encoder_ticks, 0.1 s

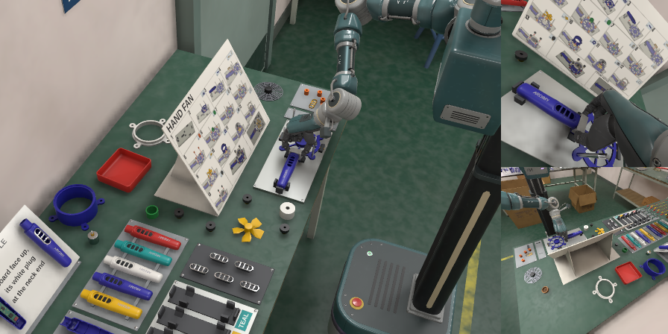R joints 75 20 -118 115 25 -80 116, 425 38 792, 0 2 -100, 100 -1 0, 19, tips 15 25 125, 15 71 126, 6 46 62, -10 44 55, -22 42 50. Torso joints 708. Base. Camera 197 1239 1963, 20 -67 -72, -94 -34 5
2905,2280,707,3361,2331,1136,3365,19,15,25,125,15,71,126,6,46,62,-10,44,55,-22,42,50,708,0,0,2048

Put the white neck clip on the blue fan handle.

2907,2281,709,3364,2332,1134,3365,4,15,32,123,16,64,125,6,45,63,-10,43,55,-22,41,51,708,0,0,2048
